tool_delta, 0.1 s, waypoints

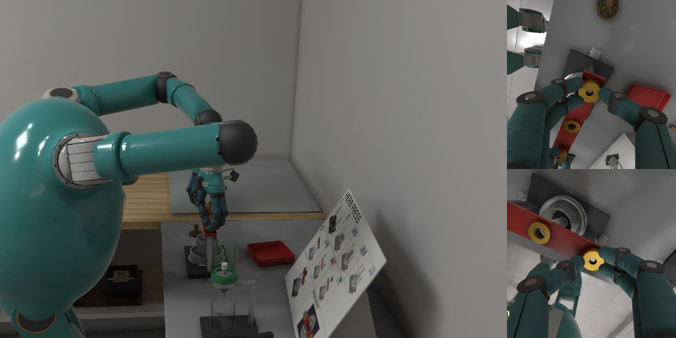R -82 701 1635, 0 100 1, 62 1 -79, 16, tips 0 -17 145, 12 16 146, -12 16 147. L -99 703 1776, 0 100 0, 88 0 48, 17, tips 0 17 144, 12 -18 146, -12 -16 146. Base. Camera 1655, 1 32 95, 100 -5 0

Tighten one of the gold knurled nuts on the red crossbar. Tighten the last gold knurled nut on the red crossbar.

R501501500500500499485t500523489i500484493m500481492 L499499500500500572486t500477489i500519492m500517493 B500500500
